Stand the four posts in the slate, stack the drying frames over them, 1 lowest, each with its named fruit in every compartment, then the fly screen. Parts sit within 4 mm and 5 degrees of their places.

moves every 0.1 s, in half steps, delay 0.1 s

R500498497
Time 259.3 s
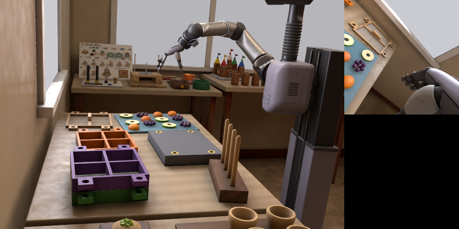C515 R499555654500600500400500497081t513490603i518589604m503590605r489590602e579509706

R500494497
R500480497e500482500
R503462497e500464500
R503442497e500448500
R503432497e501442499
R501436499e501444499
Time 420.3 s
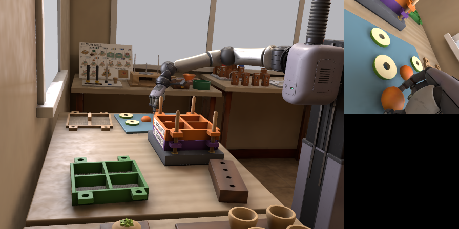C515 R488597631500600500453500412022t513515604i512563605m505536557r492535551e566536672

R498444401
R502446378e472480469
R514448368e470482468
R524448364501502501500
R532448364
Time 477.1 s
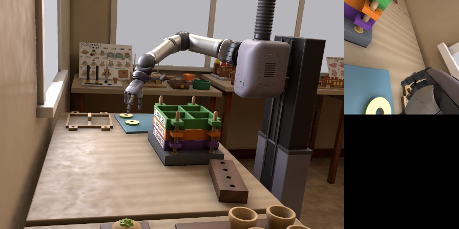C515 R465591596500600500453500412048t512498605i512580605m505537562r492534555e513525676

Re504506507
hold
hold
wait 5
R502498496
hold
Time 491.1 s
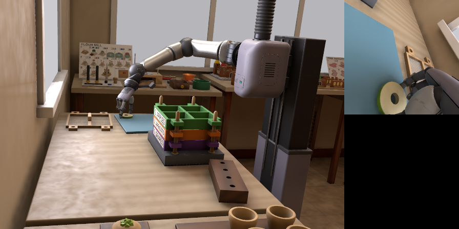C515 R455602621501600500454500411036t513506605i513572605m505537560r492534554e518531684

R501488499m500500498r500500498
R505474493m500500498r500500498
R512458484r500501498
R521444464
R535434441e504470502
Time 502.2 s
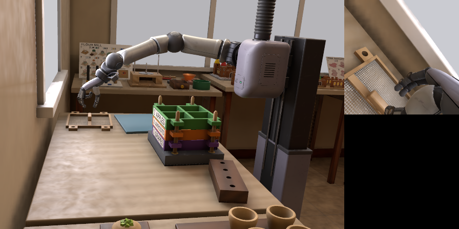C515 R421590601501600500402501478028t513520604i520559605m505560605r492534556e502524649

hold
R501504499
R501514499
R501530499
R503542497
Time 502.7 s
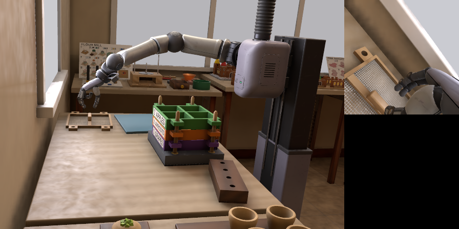C515 R421591601500600500402500479028t513520604i520559605m505560605r492534556e502525648

R503550497
R503548497t499503500i500497500m500496500
R501536499t499504500i500496500
R501524499i500496500m500496500
R503512500t500504500i500496500m500496500
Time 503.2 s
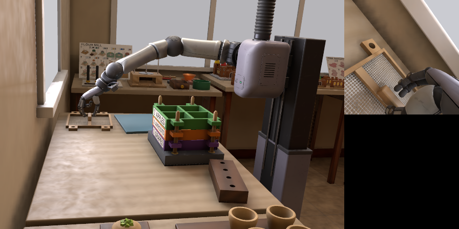C515 R421600601500600500402500479022t512522604i520556605m505557605r492534556e501530646

Rt500504500i500496500m500496500
Ri500496500m500496500
R501498499t500504500i500496500m500495500
Rt500504500i500496500m500495500
Rt500499500i500495500m500495500
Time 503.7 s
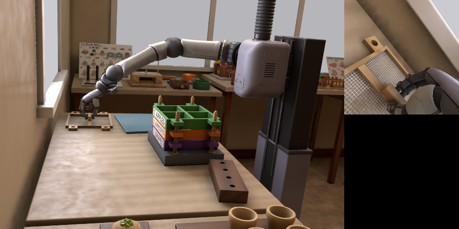C515 R421602601500600500402500479012t512526605i520551605m505550605r492534556e501530646

Rt500502499i500499499m500499499
Rt501508498i499498499m500498499r500500499
Rt501513496i499498499m500497498r500500497
Rt501513496i499496499
Ri499495498m499495497
Rt501511497i499494498m499494497r500500498
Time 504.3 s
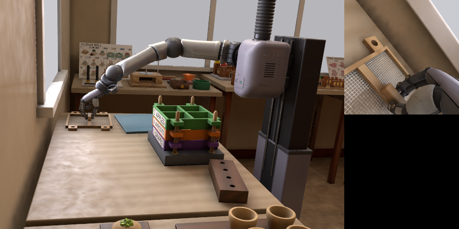C515 R421602601500600500402500479010t513528604i520550605m505550605r492534553e501530646

R504496499r500500498
Rr500500498
hold
R503496497r500500498
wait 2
R501490499r500501498
R504482499
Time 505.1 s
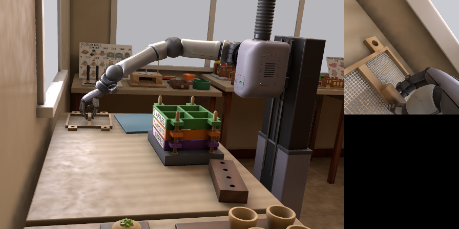C515 R421602601500600500402500479010t513528604i520550605m505550605r492534549e501530646

R509464495
R517450489e506468519
R535432476500498500500m500495498r500501499e508454523
R555424463e512440525
R574418448e515432522
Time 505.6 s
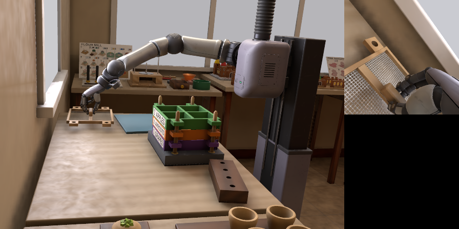C515 R425592598500600500402500478010t513528604i520550605m505550605r492536547e502523649

R586416440
R593416436
R595416434501498499500
R596416433
R596416433e520444492
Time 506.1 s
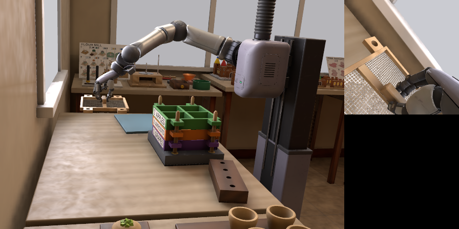C515 R441577587500600500403500477010t513528604i520550605m505550605r492536547e506508651

R596416433500498500500
R596418433
R598424432
R602434431
R606452426
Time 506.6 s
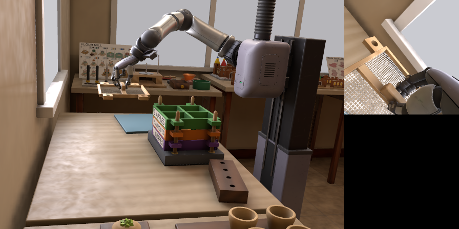C515 R460561573500600500403500476010t513528604i520550605m505550605r492536547e511497647

R611470422500498500500e518466451
R614484420e515474443
R616494420e514478435
R616498420501498499500
R616500420
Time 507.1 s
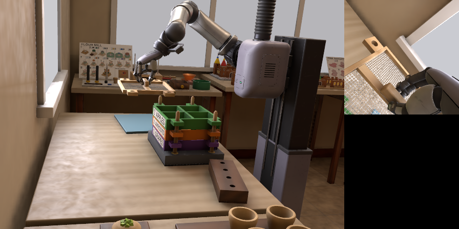C515 R483556558500600500403500476010t513528604i520550605m505550605r492536547e514491635

R616498420
R615500421499498499500e529486416
R608500425e530492421
R598504432e527498426
R573504449500498500500e525500442
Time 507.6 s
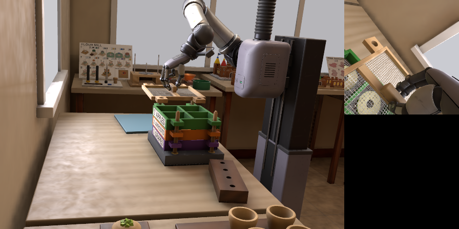C515 R506556542500600500403500474010t513528604i520550605m505550605r492536547e520488618

R551506467e517502460
R526504484
Rt500511497
R503500497
hold
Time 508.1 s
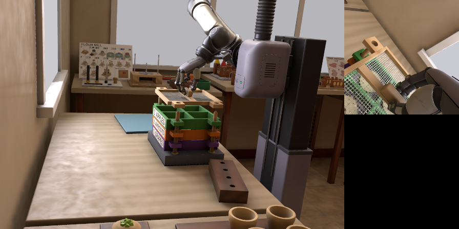C515 R514557536500600500403500474010t512528604i520550605m505550605r492536547e523488613

hold
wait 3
R500500503
hold
hold
hold
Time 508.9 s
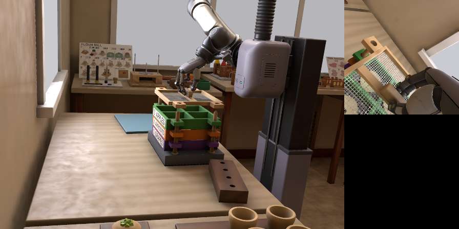C515 R514557536500600500404500474010t512528604i519550605m505550605r492536547e522488613

hold
R500502500
R500506500
R499514499
R500518500
R500522500499500499500
R500522500
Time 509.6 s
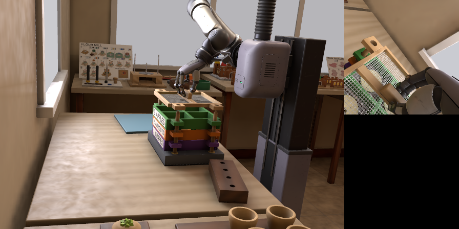C515 R513559536500600500404500474010t512528604i519550605m505550605r492536547e522489612

R500516500
R500512500
hold
hold
hold
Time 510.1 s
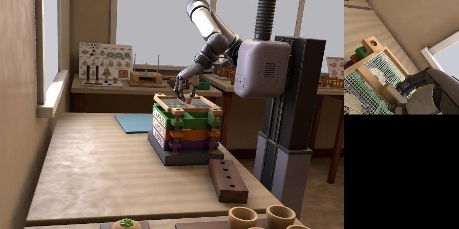C515 R513562536501600499404501474010t512528604i519550605m505550605r492536547e522490612

hold
R503506500
R503514500499502501500
R504524499
R504528499500502500500
R504524499500502500500e493514490
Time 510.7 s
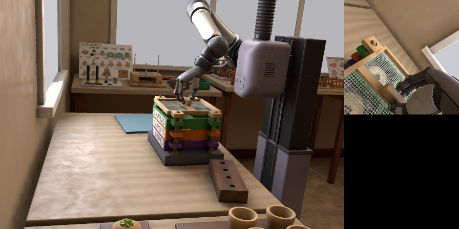C515 R514566536501600499403500475010t512528604i519550605m505550605r492536547e522490610

R503516500e495510494
R500508500
hold
hold
Rt501508498i500496499m500496499
R500498500t500503499i500499499m500499499
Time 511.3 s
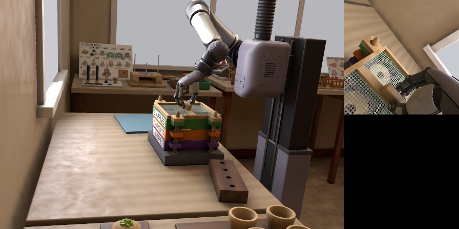C515 R514568536501600499403500475013t512526605i520551605m505552605r492536547e521492610

Rt500499500i500501500m500501500
Rt500498500i500502500m500502500
R501492501t500497500i500503500m500503500
R501482501t500496500i500504500m500504500
R501462501t500493500i500507500m500507500r500499504
R504446504t501497500i500504500m500504500
R511430515t501491500i500510500m500510500r500500505
R519424529r500499505e507468543
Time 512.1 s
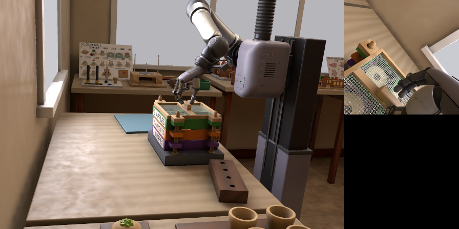C515 R514562536501600499403500475025t512520605i520557605m506558605r492535550e522488613

R527426544i500507500r500499504
R530434554r500499503
R526450549
R521464538
R513480520
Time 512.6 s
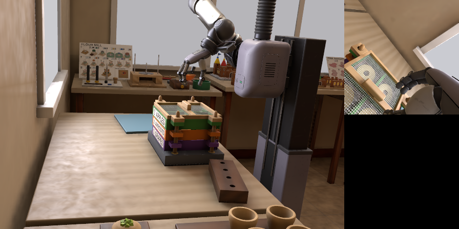C515 R519549545501600499403500475040t513513605i520565605m506565605r492534555e524482623

hold
hold
hold
hold
hold
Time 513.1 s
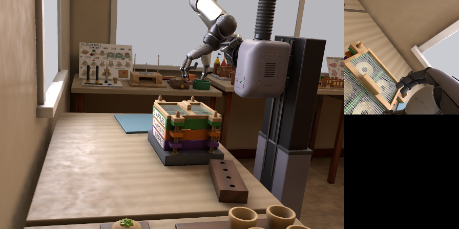C515 R520547547501600499403500475040t513513605i520566605m506565605r492534555e524481624

hold
hold
hold
hold
hold
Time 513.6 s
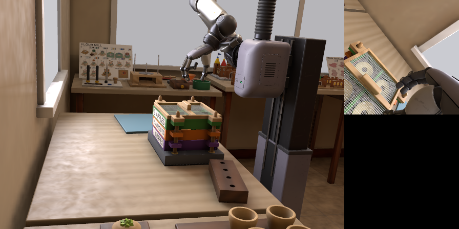C515 R520547547501600499403500475040t513513605i520566605m506565605r492534555e524481624

done
